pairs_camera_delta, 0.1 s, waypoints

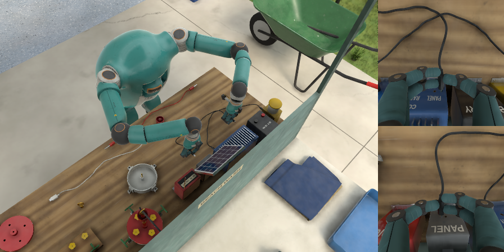R 8 126 1585, -4 55 83, 71 -57 41, 3, tips 0 -11 128, 12 9 130, -12 10 130. L 213 -34 1704, -6 56 83, 75 -52 40, 4, tips 0 11 128, 12 -8 129, -12 -10 130. Base. Camera 1459, 5 -56 -83

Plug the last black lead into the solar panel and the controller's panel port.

R: position x=+12 y=+10 z=+20 rotation rx=-0.1 ry=+0.2 rz=-0.2 grip=-3 thumb thumb_x=+0 thumb_y=+14 thumb_z=-10 index index_x=+0 index_y=-12 index_z=-8 middle middle_x=+0 middle_y=-14 middle_z=-8 | L: position x=-9 y=+25 z=+10 rotation rx=-0.2 ry=+0.1 rz=+0.0 grip=-4 thumb thumb_x=+0 thumb_y=-15 thumb_z=-10 index index_x=+0 index_y=+12 index_z=-7 middle middle_x=+0 middle_y=+14 middle_z=-8 | base forward=+0 left=+0 turn_left=+0.0
